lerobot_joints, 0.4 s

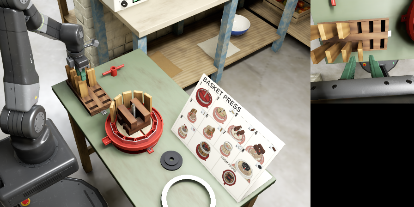R joints -44 27 110 0 44 42, 367 204 166, 0 0 -100, 2 -100 0, 30. Torso joints 480. Base. Camera -5 -865 1210, 39 54 -75, 82 -58 1
{"j1.pos": -43.7, "j2.pos": 27.1, "j3.pos": 109.5, "j4.pos": 0.0, "j5.pos": 43.6, "j6.pos": 42.5, "grip.pos": 27, "t1.pos": 480.2, "forward.pos": 0.0, "left.pos": 0.0, "turn_left.pos": 0.0}

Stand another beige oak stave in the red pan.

{"j1.pos": -44.5, "j2.pos": 27.9, "j3.pos": 109.5, "j4.pos": 0.0, "j5.pos": 42.5, "j6.pos": 44.5, "grip.pos": 27, "t1.pos": 480.2, "forward.pos": -0.1, "left.pos": 0.0, "turn_left.pos": 0.0}
